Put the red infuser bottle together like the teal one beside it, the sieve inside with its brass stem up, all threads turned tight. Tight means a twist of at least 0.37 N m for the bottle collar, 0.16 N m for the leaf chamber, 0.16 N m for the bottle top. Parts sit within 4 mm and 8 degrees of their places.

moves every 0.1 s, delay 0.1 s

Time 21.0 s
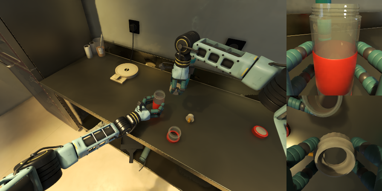C546 R538604362501600500505500600039t519474630i519529631m481530631r481472631e588552302 L521629360577500563563500423050t519534631i519468631m481468631r481534631e428603273

R452497495500462501500
R471501496500476501500
R486502497500488501500
hold
R499500499
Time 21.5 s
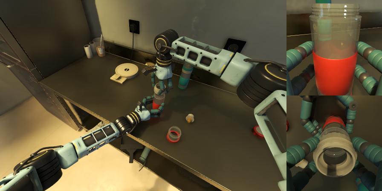C546 R522603360500600500461500592039t519474630i519529631m481530631r481472631e576551306 L521629360577500563563500423050t519534631i519468631m481468631r481534631e428603273

hold
R500499499500500500500
R500500499
R500503498
R501507498
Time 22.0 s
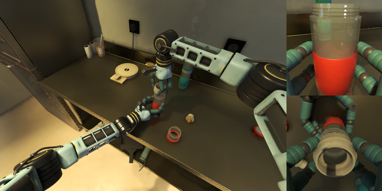C546 R521603360500600500461500592039t519474630i519529631m481530631r481472631e575551306 L521629360577500563563500423050t519534631i519468631m481468631r481534631e428603273

R501512497
R501515498
R500514498
R500510498500504500500
R500505499500525500500
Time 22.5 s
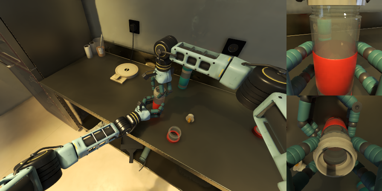C546 R522608360500600500461500592039t519474630i519529631m481530631r481472630e576554306 L521629360578500563563500422050t519534631i519468631m481468631r481534631e428603273

R500502498500549500500
R500502499500567500500t499526490i501457478m501457479r501541479
R500502499500574500500
R500502499499577500500i501457479m501457479r501541480
R500502498499577500500
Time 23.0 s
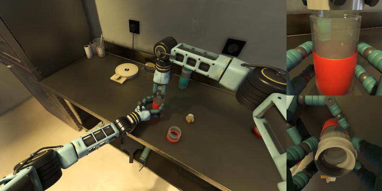C546 R522609360500600501535499594039t519474630i519529631m481530631r481472630e576554306 L521629360578500563563500422050t519534631i519468631m481468631r481534631e428603273

R500502498499578500500
R500502498500578500500
R500502498500578500500
R500502498500577501500i501457479m501457480r501541480e501498500
R500502498500577501500i501457479m501457480r501541480
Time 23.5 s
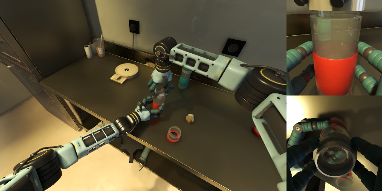C546 R522609360500600500600500509039t519474630i519529631m481530631r481472630e576555306 L521629359578500563563500422050t519534631i519468631m481468631r481534631e428603273

R500501498500578501500i501457479m501457479r501541480
R500501498499578500500i501457479m501456479r501541480
R500501498499578500500i501457479m501456479r501541480
R500501498499577500500i501457479m501457479r501541480
R500501498500577500500i501458478m501457479r501541479
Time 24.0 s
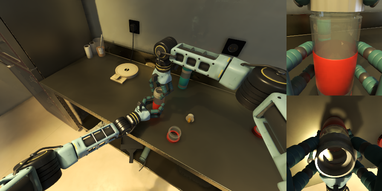C546 R522609360500600500551500414039t519474630i519529631m481530631r481472630e576554306 L521629359578499563563501422050t519534631i519468631m481468631r481534631e428603273

R500501498500577500500i501458478m501457479r501541479
R499501498500578500500i501457478m501457479r501541479
R499501498500578500500i501458479m502457480r502541480
R499501498499578500500i502458479m502457480r502541480
R499501498499577500500i502458478m502457479r502541479
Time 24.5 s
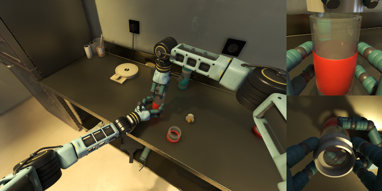C546 R522609360500600501445501417039t519474630i519529631m481530631r481472630e576554306 L520629359578499563563500422050t519534631i519468631m481468631r481534631e428603273

R499501499499577500500i502458478m502457479r502541479
R499501499500577500500i502458478m502457479r502541479
R499501498500574500500i502458479m502457479r502541480
R499501498500553500500i502458479m502457479r502541480
R499501498500529500500t499526491i502458479m502457479r502541480
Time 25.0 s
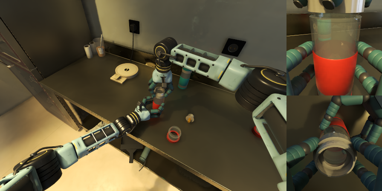C546 R522609360500600500401500510039t519474630i519529631m481530631r481472630e576555306 L520629360578500563563500422050t519534631i519468631m481468631r481534631e428603273

Ri502458479m502457479r502541480
R499500499i502458479m502457479r502541480
Ri502458478m502457479r502541479
Ri502458478m502457479r502541479
Rt499514497i501477493m501476493r501523493
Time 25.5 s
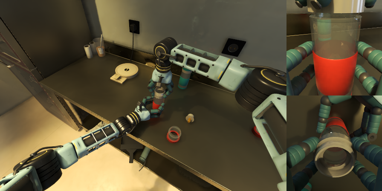C546 R522609360500600500403500526039t519474630i519529630m481530631r481472630e576555306 L520629360578500563563500422050t519534631i519468631m481468631r481534631e428603273

R499500499500499500500t500501500i500501500m500501500r500501500
Rt500498500i500502500m500502500r500498500
R500500499500498500500t500497500i500504500m500504500r500497500
R500499499500485500500t500493500i500505500m500505500r500495500
R500499499500462500500t499493500i500506500m500506500r500495500
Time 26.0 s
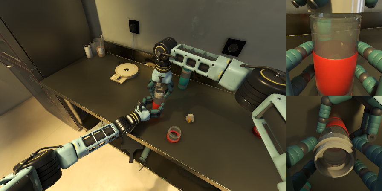C546 R522609360500600500403500525045t520470630i519531631m481533631r481468631e576555306 L520629360578500563563500422050t519534631i519468631m481468631r481534631e428603273

R500499499500441500500i500503500m500503500r500496500
R500499499500429500500m500500501r500498500
R500499499500425500500m500499500
R500499499500424500500m500499500
R500500499500423500500t500500501
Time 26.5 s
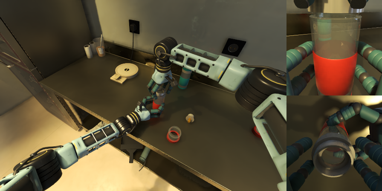C546 R522609360500600500420500440056t519464630i519536631m481536631r481464631e576555306 L521629360578500563563500422050t519534631i519468631m481468631r481534631e428603273

R500500499500423500500
R500500499500423500500
R500499499500424500500
R500499499501424500500
R500499499501424500500
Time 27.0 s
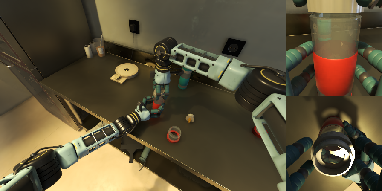C546 R522609360500600500518500402056t519464631i519536631m481536631r481464631e576555306 L521629360578500563563500422050t519534631i519468631m481468631r481534631e428603273

R500500499501423500500
R500500499500423500500
R500500499500423500500
R500500499500424500500
R500499499500424500500
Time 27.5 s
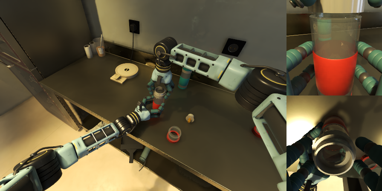C546 R522609360500600500596500473056t519464631i519536631m481536631r481464631e576555306 L521629360578500563563500422050t519534631i519468631m481468631r481534631e428603273

R500499499500424500500
R500499499500423500500
R500500499500423500500
R501500499500424500500
R501500499500424500500
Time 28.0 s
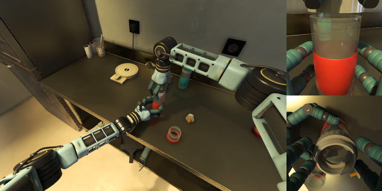C546 R522609360500600500566500575056t519464631i519536631m481536631r481464631e576555306 L521629360578500563563500422050t519534631i519468631m481468631r481534631e428603273

R500499499500424501500
R500499499500423501500
R500499500500437500500
R500500500500460500500
hold
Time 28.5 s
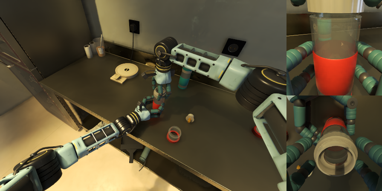C546 R522609360500600500469500595056t519464631i519536631m481536631r481464631e576555306 L521629360578500563563500422050t519534631i519468631m481468631r481534631e428603273

hold
hold
hold
hold
hold
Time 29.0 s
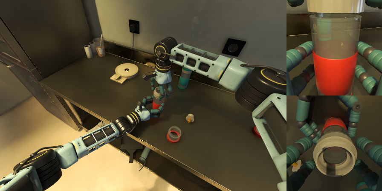C546 R522609360500600500461500592056t519464631i519536631m481536631r481464631e576555306 L521629360578500563563500422050t519534631i519468631m481468631r481534631e428603273

R501500499
hold
hold
hold
Rt500505499i500495500m500495500r500505500
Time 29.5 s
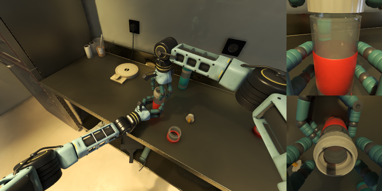C546 R522609360500600500461500592056t519464631i519536631m481536631r481464631e576555306 L521629360578500563563500422050t519534631i519468631m481468631r481534631e428603273

R500500499500501500500t500505499
R500500499500502500500t500505500i500495500m500495500r500505500
Rt500505500i500500501m500495500r500505500
R500500499500502500500t500505500i500501500m500501500r500505500
R500500499500506500500t500499500m500501500r500501500
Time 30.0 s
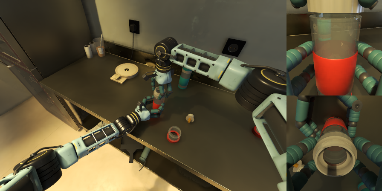C546 R522609360500600500462500593047t519470631i519533631m481532631r481469631e576555306 L521629360578500563563500422050t519534631i519468631m481468631r481534631e428603273

R500500499500526500500t500510498i500481496m500482496r500515497
R500500499500549500500t500521494i500464488m500464488r500531489e500496500
R500499499500567500500t500530488i500455479m500454478r500542479
R500499499500574500500i500457480m500456480r500541480
R500499499500576500500m500457479
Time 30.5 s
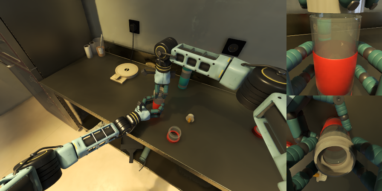C546 R522609360500600500517500598042t519472630i519530631m481530631r481472630e576554306 L521629360578500563563500422050t519534631i519468631m481468631r481534631e428603273

R500499499500576500500t499527490 Li501543480m501544479r501455480
R500499499500577500500
R501499499500577500500
R501499499500577500500
R501499499500576500500
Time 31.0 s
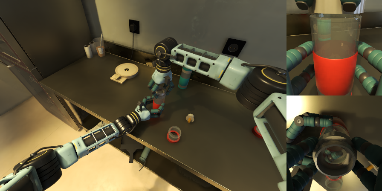C546 R522610360500600500596500528041t520472630i519530631m481529631r481472630e576554306 L521629360578500563563500422050t519534631i519468631m481468631r481534631e428603273

R500499499500576500500
R500499499500576499500
R500499499500577499500
R500499498500577500500
R501499498500577500500
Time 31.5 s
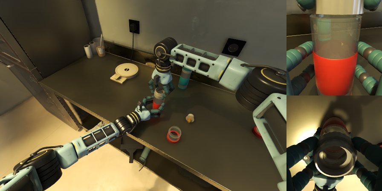C546 R522610360500600500568500426041t520472630i519530631m481529631r481472630e576554306 L521629359578500563563500422050t519534631i519468631m481468631r481534631e428603273

R501499498500577500500
R500499498499576500500
R500499498499576500500
R500499498499576500500
R500499498500577500500
